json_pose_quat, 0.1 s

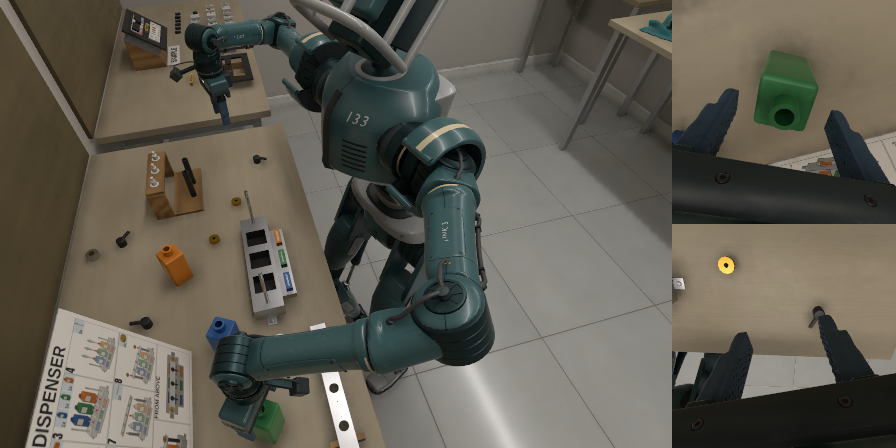R 265 -407 1065, 0 0 -100, 0 -100 0, 58. L 490 323 936, 0 -1 -100, 76 65 -1, 76. Base. Camera 480 600 1687, -33 -58 -74, -86 51 -2
{"right": {"position": [0.265, -0.407, 1.065], "rotation": [0.001, -1.000, -0.002, 0.000], "gripper": 0.058}, "left": {"position": [0.490, 0.323, 0.936], "rotation": [0.001, -0.416, -0.909, 0.004], "gripper": 0.076}, "base": [0.000, 0.000, 0.000]}

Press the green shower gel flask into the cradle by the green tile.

{"left": {"position": [0.490, 0.323, 0.916], "rotation": [0.000, -0.416, -0.909, 0.003]}}
